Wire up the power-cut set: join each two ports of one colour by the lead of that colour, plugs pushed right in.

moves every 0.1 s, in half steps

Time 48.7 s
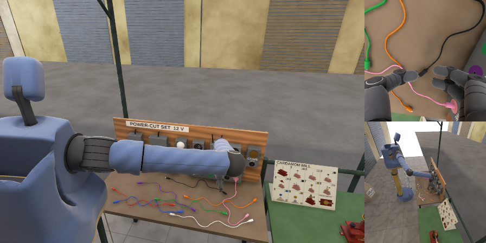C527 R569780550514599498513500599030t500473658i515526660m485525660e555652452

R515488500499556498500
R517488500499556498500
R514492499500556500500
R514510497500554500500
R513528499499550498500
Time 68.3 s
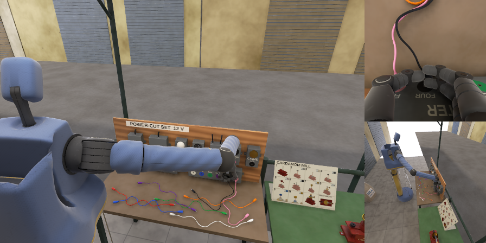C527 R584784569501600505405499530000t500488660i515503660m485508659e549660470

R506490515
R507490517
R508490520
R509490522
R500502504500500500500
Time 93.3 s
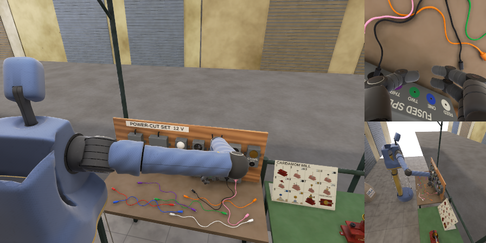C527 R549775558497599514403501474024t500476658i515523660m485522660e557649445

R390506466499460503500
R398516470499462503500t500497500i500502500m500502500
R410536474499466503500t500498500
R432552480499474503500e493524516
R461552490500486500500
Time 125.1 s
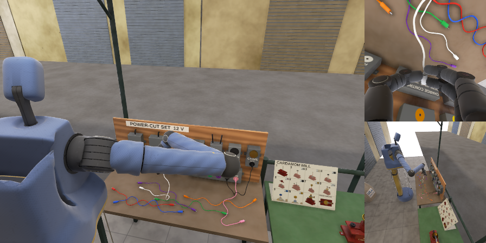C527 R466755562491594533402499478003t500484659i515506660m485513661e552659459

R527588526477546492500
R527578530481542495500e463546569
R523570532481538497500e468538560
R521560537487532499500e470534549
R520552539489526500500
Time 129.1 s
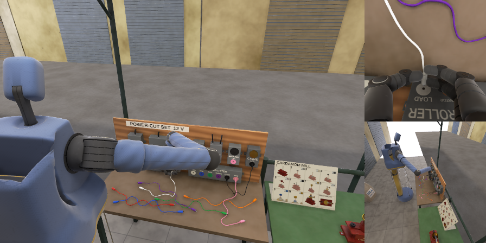C527 R479783590504599515403500523003t500484659i515506660m485513661e535674490

R501496508
R500496511
R500496511
R499496509
R501496508
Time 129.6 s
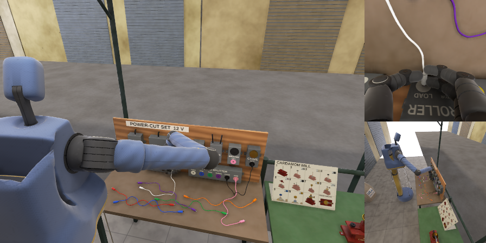C527 R479783592504599515403500524003t500484659i515506660m485513661e534675492

R497496499t500508496m500493497
Ri500494497
R499498496m500493496
Rt500509495i500493496
hold
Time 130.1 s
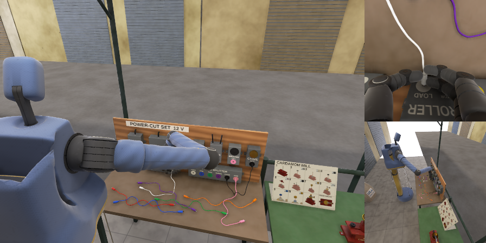C527 R479783592504599516403500524003t500484659i515506660m485512661e534675491

hold
hold
Rt500511494i500492495m500491495
R500496500500502500500t500512494i500491495m500490495
R501494502t500512493
R502494506t500513492i500490494m500489494
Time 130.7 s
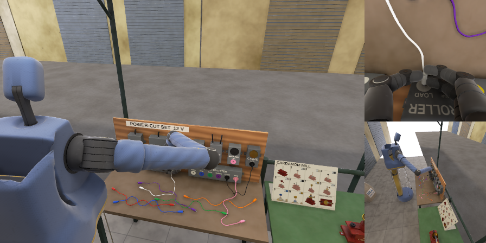C527 R480783593504599516403500524003t500484659i515506660m485513661e535674491

R501496508t500514491i500489493m500487493
R503496512t500516490i500488492m500486492
R503498514i500487492
R502496516
R502498516
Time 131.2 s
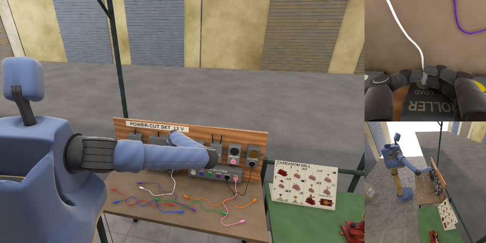C527 R480783594504599515403500524002t500484660i515505660m485513661e534675493

R503496518
R499496498500500500500
hold
hold
hold
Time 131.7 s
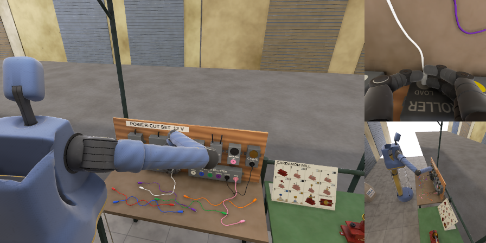C527 R480783594504599515403500524002t500484660i515505660m485513661e534675493

hold
hold
R497496499
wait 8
Rt500515490i500490493m500487493
Rt500507494i500500496m500495496
Rt500497498i500510499m500505499
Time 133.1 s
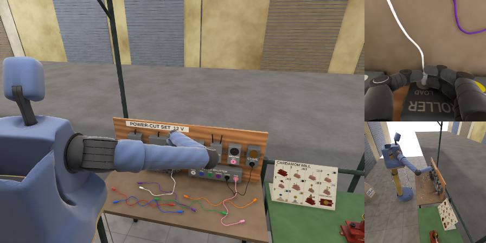C527 R480783594504599515403500524003t500484660i515506660m485513661e534675493

Rt500494499i500511499m500508499
Rt500493500i500514500m500508500
Ri500509501
Rt500498500i500505501m500502500
hold
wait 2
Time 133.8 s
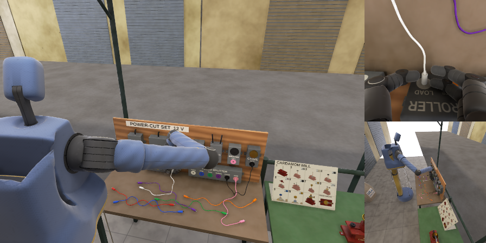C527 R480783594504599515403500524021t500477658i515521660m485521660e534675493

hold
hold
R497486493
R497466486502500499500
R492454475502492499500
R486460458500478500500
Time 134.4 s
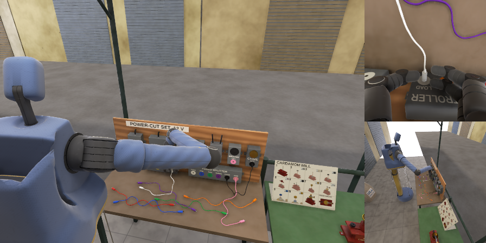C527 R479776591503599516402500520021t500477658i515521660m485521660e536672490

R480474444497462499500
R478486433497452499500
R474494431498446501500
R474498429498444501500
R473500431498444501500t500499500i500501500m500501500
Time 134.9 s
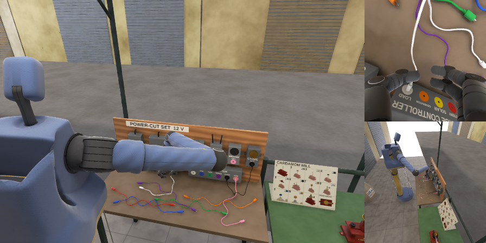C527 R473774573497599515404501473021t500477658i515521660m485521660e543668480

R474502429498444501500
R474502429498442501500t500498500i500502500m500502500
R474502431498444501500
R474504429498444501500t500498500i500502500m500502500e515482473
R474506429498444501500e513486473
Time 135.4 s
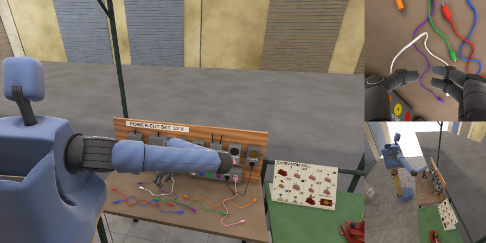C527 R467775556491599511427501431025t500475658i515523660m485523660e547665471

R473504431498444501500t500498500i500502500m500502500e511492474
R474504431497444499500
R473514433499446498500i500502500
R475536437500450500500i500501500m500501500
R481550452498462501500
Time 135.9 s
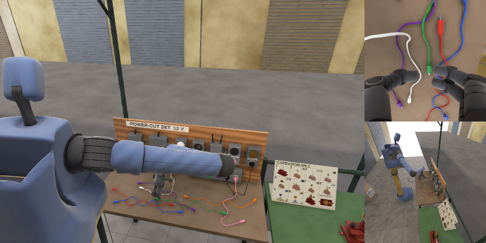C527 R460782536487599504474501404029t500474658i515525660m485525660e549665466

R490552474498480501500
R496538491
R497516497
hold
hold
hold
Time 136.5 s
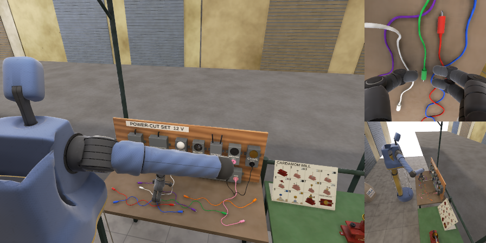C527 R459789534487599503479500402029t500473658i515525660m485525660e547669465

hold
hold
hold
R498498501
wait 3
R508502499t500501500i500499500m500499500
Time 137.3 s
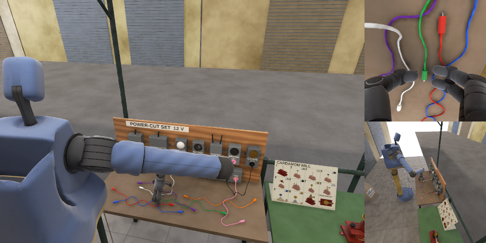C527 R459789535487599503479500402029t500473658i515525660m485525660e547669466

R516506498500502500500t500503499i500497499m500498499
R516510496t500501500i500499500m500499500
R507512497t500503499i500497499m500497499
R501508497t500505498i500496498m500495498
Rt500499501i500500501m500501500
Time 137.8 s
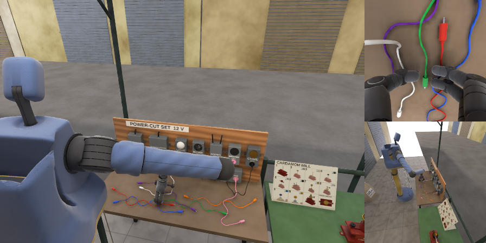C527 R462792535487599503478500402024t500476657i515523660m485523659e548669464

Rt500498502i500501501m500501501
hold
R499498498
R499500498
R497502499
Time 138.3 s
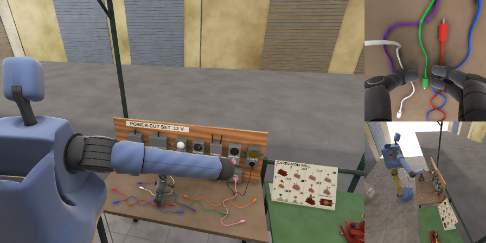C527 R463792535487599503478500402025t500475659i515523660m485523660e548669464

R497506499
R497508499
R497508499
R497508499
R497508499
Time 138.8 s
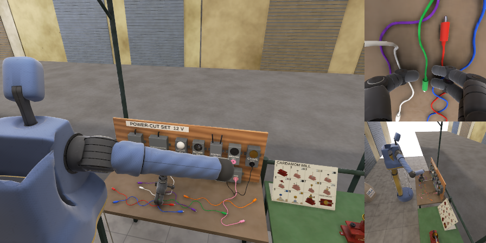C527 R462795535487599503478500402025t500475659i515523660m485523660e547670464

R497496499
hold
hold
hold
hold
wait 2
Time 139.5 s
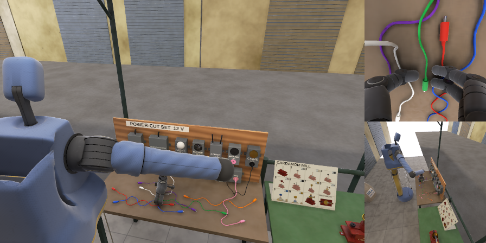C527 R462795535487599503478500402025t500475659i515523660m485523660e547670464

R495498498
R491498499
R486498501
R483498500
R485498500
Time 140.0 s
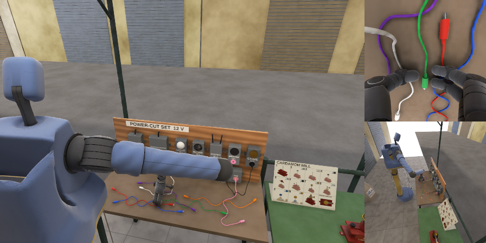C527 R460795535487599503478500402025t500475659i515523660m485523660e547671465

R487498501
hold
hold
hold
Rt500506500i500495500m500495500
hold
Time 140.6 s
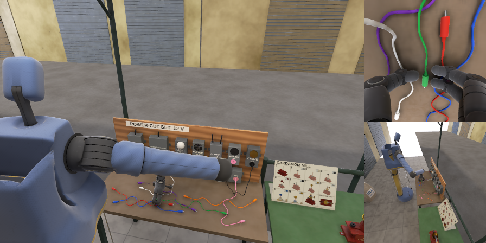C527 R459795535487599503478500402023t500476659i515522660m485522660e546672466

Rm500495500
Rt500503500i500495500m500495500
Rt500503500i500495500m500495500
Rm500495500
Rt500504499i500495500m500495500
